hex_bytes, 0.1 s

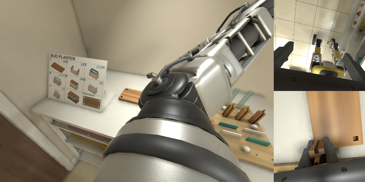R 98 440 473, -30 95 8, 26 0 97, 22. L -363 94 -147, 0 100 0, 31 0 95, 110. Base. Head -72 38. Camera 1348, 0 62 79, 100 0 0

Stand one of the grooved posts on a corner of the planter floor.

8028058077F47E283AA87800800800800800800000800800800800800
